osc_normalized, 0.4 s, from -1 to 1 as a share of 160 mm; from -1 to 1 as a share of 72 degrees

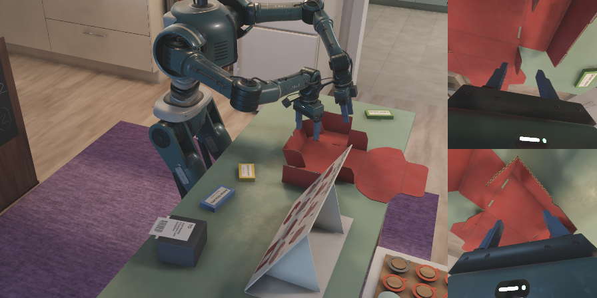R 466 -54 906, 6 3 -100, -84 54 -3, 82. L 570 122 907, 28 0 -96, -1 100 0, 60. Base. Camera 842 -1604 1812, -35 77 -53, 91 42 0

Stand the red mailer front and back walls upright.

[-0.283, 0.085, 0.012, -0.029, 0.025, 0.396, -0.49, 0.188, -0.033, 0.011, 0.001, -0.064, 0.001, -0.09, 0.000, 0.000, 0.000]
